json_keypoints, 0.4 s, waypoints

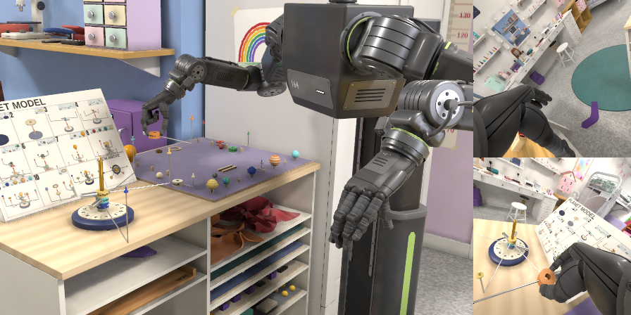R 388 -356 182, 9 26 -96, 96 -26 2, 14, tips 13 20 104, 12 57 105, 6 37 53, -8 34 48, -18 34 44. L 286 470 217, 0 0 -100, -99 -17 0, 81, tips 13 10 103, 18 -89 104, 3 -90 105, -11 -90 102, -24 -88 86. Base. Camera 725 1076 525, -36 -89 -27, -93 37 2
{"right": {"points": [376.6, -387.9, 297.4, 371.3, -351.7, 181.8, 404.1, -360.6, 182.5], "thumb": [12.8, 20.3, 104.3], "index": [12.3, 56.5, 105.2], "middle": [5.7, 37.3, 53.3], "ring": [-8.3, 34.2, 47.7], "little": [-18.0, 33.8, 43.6]}, "left": {"points": [285.3, 469.7, 337.0, 236.2, 461.5, 216.8, 335.3, 478.8, 217.2], "thumb": [12.7, 10.3, 103.3], "index": [17.7, -89.1, 104.2], "middle": [3.3, -89.6, 105.2], "ring": [-10.5, -90.1, 102.1], "little": [-23.7, -87.9, 85.7]}, "base": [0.0, 0.0, 0.000]}

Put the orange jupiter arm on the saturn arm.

{"right": {"points": [526.8, -287.1, 304.0, 523.7, -253.8, 188.4, 543.7, -257.9, 188.4], "thumb": [14.3, 36.5, 100.1], "index": [15.4, 41.2, 101.0], "middle": [5.7, 37.4, 53.3], "ring": [-8.3, 34.3, 47.4], "little": [-17.7, 33.8, 43.6]}, "left": {"points": [286.6, 470.0, 336.5, 237.5, 461.8, 216.3, 336.6, 479.1, 216.7]}}
